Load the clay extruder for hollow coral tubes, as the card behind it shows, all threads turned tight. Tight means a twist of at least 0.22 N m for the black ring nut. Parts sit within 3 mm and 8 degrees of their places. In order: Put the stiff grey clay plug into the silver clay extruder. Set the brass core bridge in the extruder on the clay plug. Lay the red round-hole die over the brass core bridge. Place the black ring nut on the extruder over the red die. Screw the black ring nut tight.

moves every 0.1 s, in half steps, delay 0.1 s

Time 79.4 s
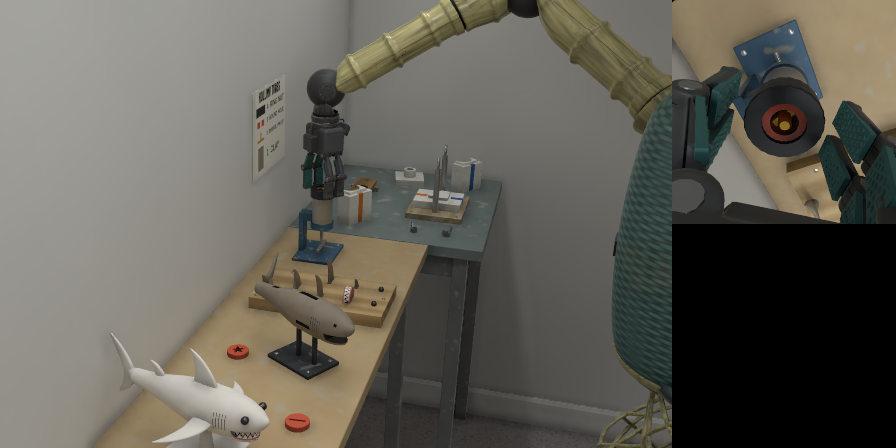C522 R496663718500600500557500418072e602548718

R501474498
R501454498502500504507
R502440497507500514500
R509436494512500525505
R517440492515500532500
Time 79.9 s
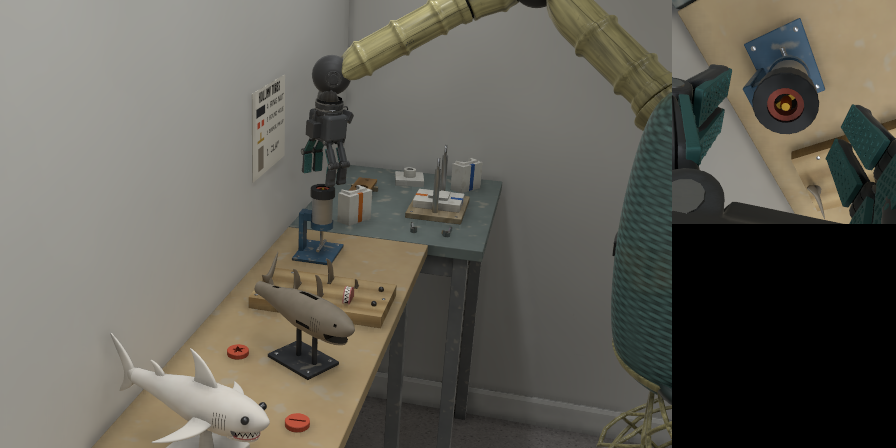C522 R496653718493600503557507418087e606543717

R524450490515500535500
R529462486516500533500e557420459
R534472482514498529500e542416434
R535482480508498520500e524428425
R527488485505500511500e512448436
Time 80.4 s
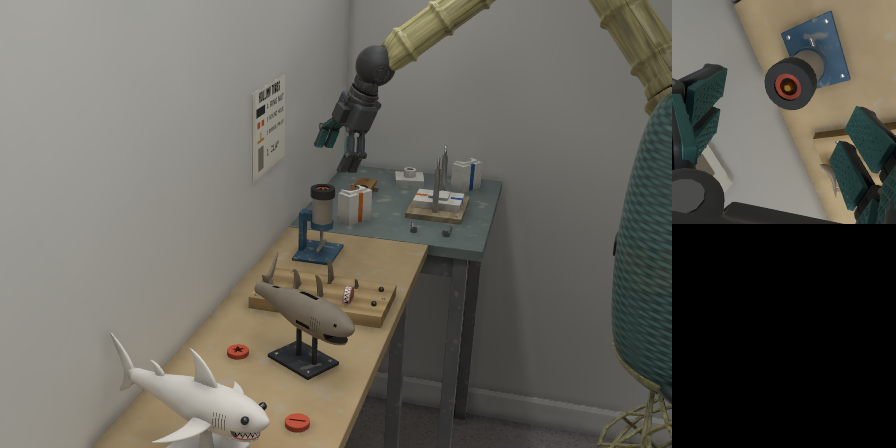C522 R503643714464592516551534421090e622522708

R514496493e503474463
R504502501500500500500
hold
hold
hold
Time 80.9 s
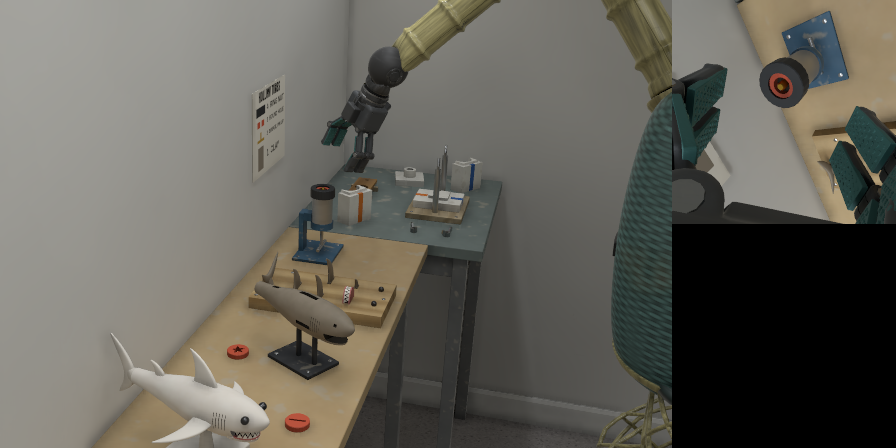C522 R506642713461591517550536421090e623515699

hold
hold
hold
hold
hold
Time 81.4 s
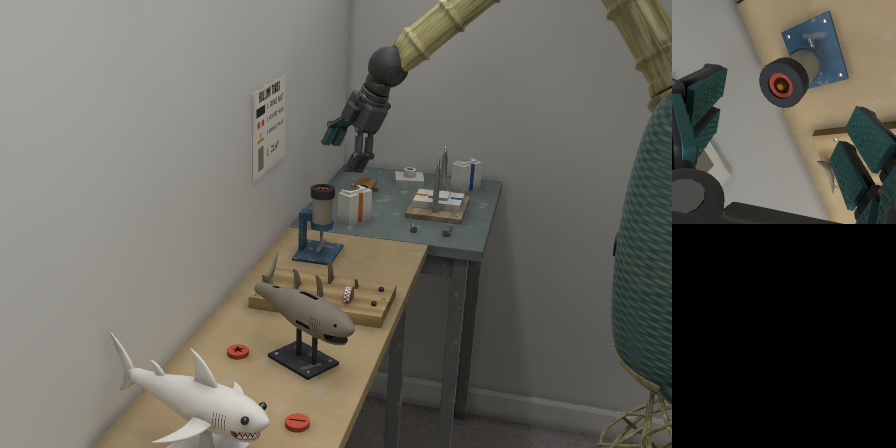C522 R506642713462591517550536421090e623515699

hold
hold
hold
hold
hold
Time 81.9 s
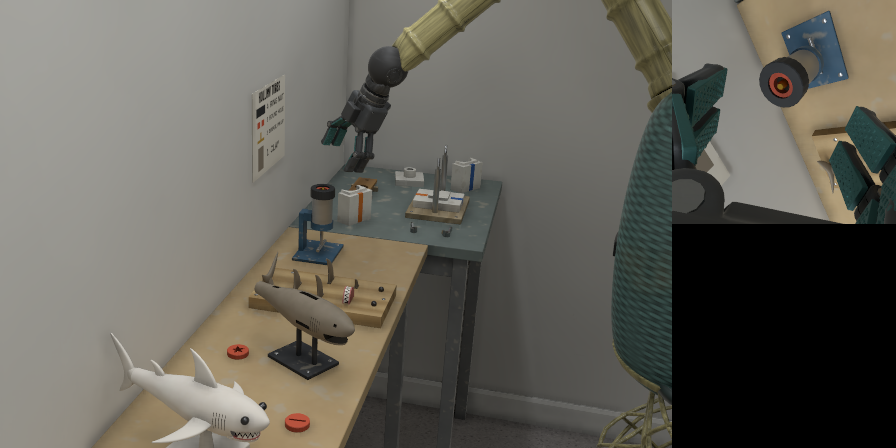C522 R506642713462591517550536421090e623515699

done
